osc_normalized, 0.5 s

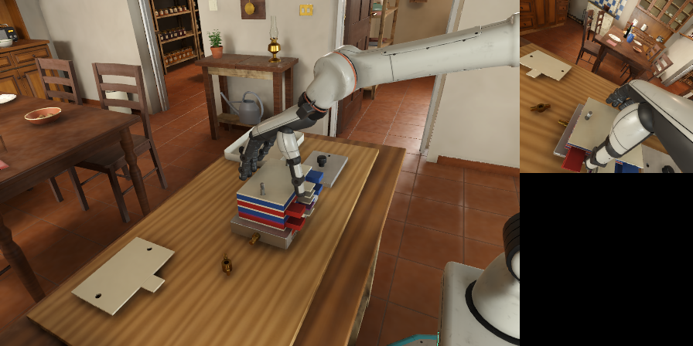R 600 35 142, 1 14 -99, 99 -12 -1, 134, tips 21 -11 177, 30 144 178, 6 146 178, -18 146 173, -39 143 148. Base. Camera 302 627 566, 41 -75 -52, -89 -46 -5

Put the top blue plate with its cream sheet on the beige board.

[-0.003, 0.003, -0.060, -0.002, 0.004, 0.001, -0.49, 0.004, 0.149, 0.011, 0.000, -0.084, 0.006, 0.000, -0.046, 0.000, 0.000, -0.051, 0.004, 0.001, -0.031, 0.018, 0.000, 0.000, 0.000]
